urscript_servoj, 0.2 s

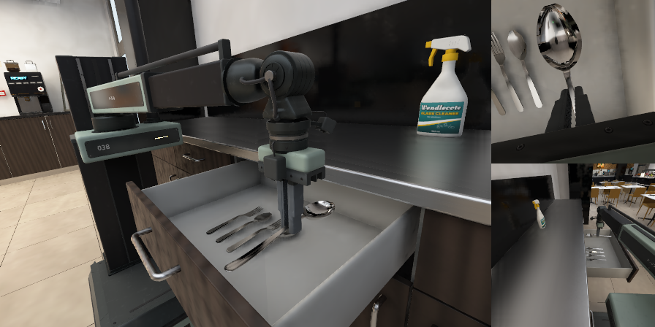R joints -11 243 0 -90 -79, 800 142 116, 0 0 -100, 100 0 0, 9. Torso joints 557. Camera 1064 -141 350, -78 56 -28, 60 79 -8
servoj([-0.1870, 0.243, 0.0000, -1.5693, -1.3858])
rq_move(235)
set_torso([0.557])

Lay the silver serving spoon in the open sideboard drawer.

rq_move(255)
set_torso([0.529])
